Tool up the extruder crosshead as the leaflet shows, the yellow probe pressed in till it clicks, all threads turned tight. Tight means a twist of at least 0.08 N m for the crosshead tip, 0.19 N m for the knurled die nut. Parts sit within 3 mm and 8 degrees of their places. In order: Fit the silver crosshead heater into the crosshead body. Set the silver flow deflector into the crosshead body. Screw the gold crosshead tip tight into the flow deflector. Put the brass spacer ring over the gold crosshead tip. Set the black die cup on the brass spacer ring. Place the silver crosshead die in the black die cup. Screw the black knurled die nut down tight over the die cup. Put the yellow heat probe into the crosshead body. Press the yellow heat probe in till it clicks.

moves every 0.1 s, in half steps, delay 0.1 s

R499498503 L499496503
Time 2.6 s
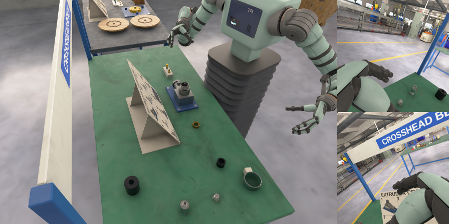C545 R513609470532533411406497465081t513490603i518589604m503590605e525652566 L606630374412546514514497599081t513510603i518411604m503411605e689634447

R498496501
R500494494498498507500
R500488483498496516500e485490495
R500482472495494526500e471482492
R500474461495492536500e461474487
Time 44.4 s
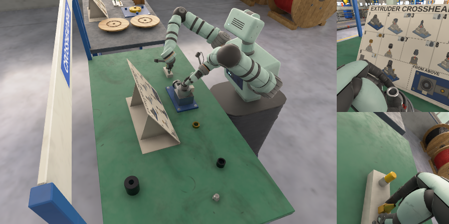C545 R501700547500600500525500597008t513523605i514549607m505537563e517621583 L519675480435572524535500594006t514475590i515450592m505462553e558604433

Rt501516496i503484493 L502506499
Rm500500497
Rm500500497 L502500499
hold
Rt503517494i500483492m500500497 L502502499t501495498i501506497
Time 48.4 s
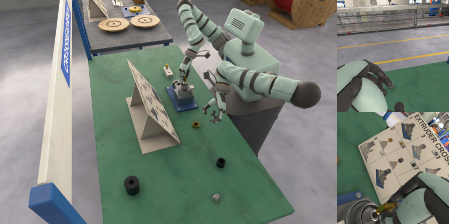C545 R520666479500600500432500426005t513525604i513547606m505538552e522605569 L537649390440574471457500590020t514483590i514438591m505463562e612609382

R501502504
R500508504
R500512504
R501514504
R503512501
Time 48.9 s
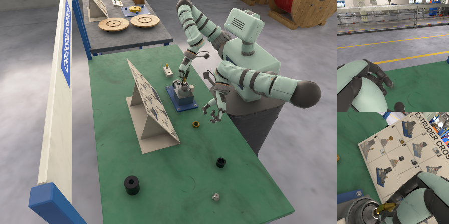C545 R520668480500600500432500427005t513525604i513547606m505538552e522606569 L537649391440574471457500590020t514483590i514438591m505463562e612609382

R503510501500504500500
R501508502500518500500t500520493i503482493
R500506504500538500500
R500506504501572497500
R500508506501602497500e527460408
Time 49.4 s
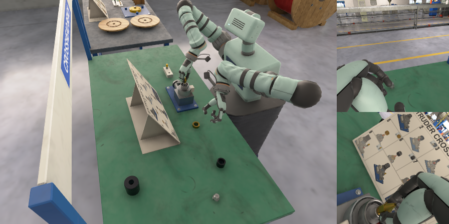C545 R520670480500600499422499437005t512525604i515547606m505538552e522605565 L537649391439574471457500590020t514483590i514438591m505463562e612609382

R503506507500616500500
R505506507503620501500t507519493i501483492
R507506506503620501500
R507506506503618501500
R507506506502618499500
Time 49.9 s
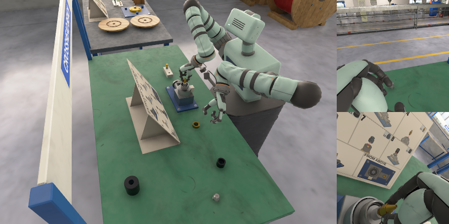C545 R520670481501600499407501536004t509525604i513546606m505538552e530597540 L537649390440574471457500590020t514483590i514438591m505463562e612609382

R508506503500618500500t507520493
R509506501500618500500
R507506497502618499500
R505506496502618499500
R505506496500618500500
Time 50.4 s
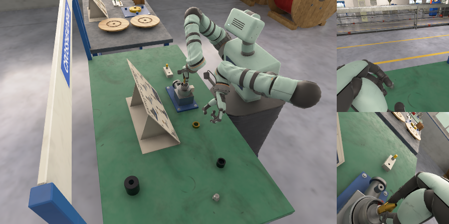C545 R522670481500600499491501600004t512526604i513547606m505538552e530603526 L537649391440574471457500590020t514483590i514438591m505463562e612609382

R503506497499618498500
R500506496499618498500
R499506496499618498500
R499506496499618498500 L501496502
R497506497499618498500
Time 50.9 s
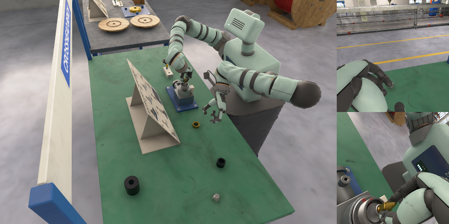C545 R522670479499600499586501552004t514526604i513547606m505538552e517617535 L537649391439574472457500590020t514483590i514438591m505463562e612609382

R495506498499620498500
R495506498499620498500
R494504500499620498500
R494506500499620498500
R494506502497614499500
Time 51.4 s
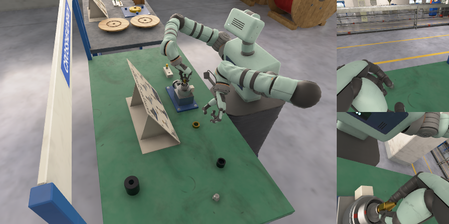C545 R521670479499600501584501445004t515526604i513547606m505538552e511622560 L537649391439574472457500590020t514483590i514438591m505463562e612609382

R496504501497586499500
R498504501497554499500
R498504501499528498500t500519493
hold
hold
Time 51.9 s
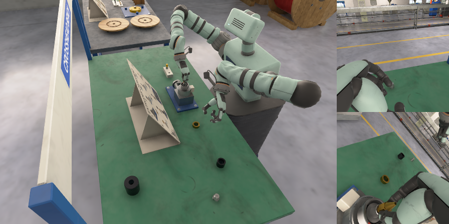C545 R520670479500600500530500405004t515526604i513547606m505538552e517615572 L537649391439574471457500590020t514483590i514438591m505463562e612609382

hold
R500504500500506500500t500510498i502491497
R500504500500510500500t501500500i500499500
Rt500499500i500501500
R501504502500500500500t500499500i499502500
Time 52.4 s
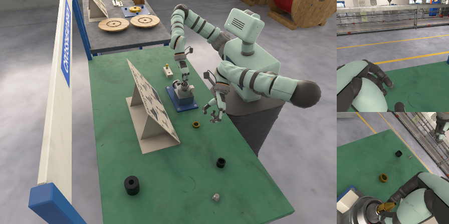C545 R520670479500600500526499403006t514524604i514547606m505538552e517614572 L537649391440574471457500590020t514483590i514438591m505463562e612609382

R501502502500480500500t500499500i500502500
R503498501501456502500t500498500i500503500
R503496501501424502500t499494500i499509500m500499504
R503496503500398500500t499496500i499507499m500499503
R503498501500386500500t499499500m500499506
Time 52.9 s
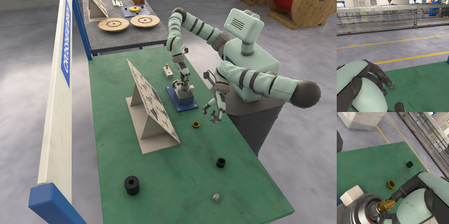C545 R520671479500600501556501417011t514521604i513552606m505538553e513619568 L537649391439574471457500590020t514483590i514438591m505463562e612609382

R503498501498382501500t499502500m500500504
R505496502500382500500i500501500
R505496502500382500500t499502500m500500502
R503496503501382502500m500500502
R503496503501382502500
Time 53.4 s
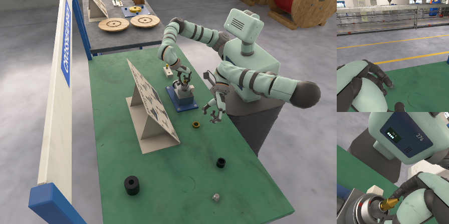C545 R520671479501600499599499513014t513521604i513557605m505537559e512622544 L537649391440574471457500590020t514483590i514438591m505463562e612609382

R503496503501382502500m500500502
R503496503500384504500i500499500m500500502e560442432
R501494504500384504500
R500494506501382504500m500500501
R500496506501382502500
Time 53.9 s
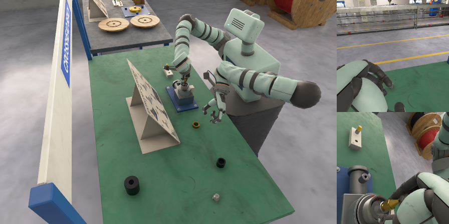C545 R521670479501600499533501595013t513521604i513558605m505536562e525609526 L537649390440574471457500590020t514483590i514438591m505463562e612609382

R500496504499382503500
R501496504499382503500
R501496504500384500500
R501496504500384500500
R501496504498384501500
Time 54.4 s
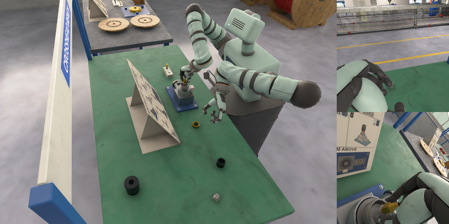C545 R521670479500600500428500570013t513521604i513557605m505536562e531598532 L537649391440574472457500590020t514483590i514438591m505463562e612609382

R503494503498386501500
R503496503500386500500
R501496504500384500500
R501496504499390498500t500502500i500497500
R501496504499414498500t500504500i500495500
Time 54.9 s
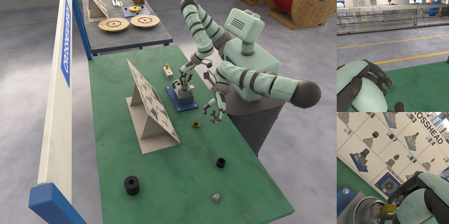C545 R521669480500600500406500466013t513521604i513557605m505536562e525599556 L537649390439574472457500590020t514483590i514438591m505463562e612609382

R500496504497442499500t500504500i500495500
R501498502497472499500t500504500i500495500
Rt500503500i501495500
R502496499500500500500t500503500i500498500
R501496502500504500500t500500499i500498499
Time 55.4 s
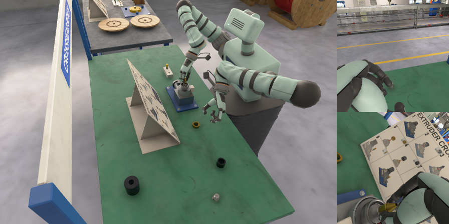C545 R521669480500600499432500426005t513526604i513552606m505536562e521606568 L537649391440574471457500590020t514483590i514438591m505463562e612609382

R501498502500518500500t501507498i501491497m500500499
R501498502500538500500t502514495i503485494m500500497
R503498501502572499500t502518494i503482493
R503498501502602499500m500500497
R503496501500616500500m500500497
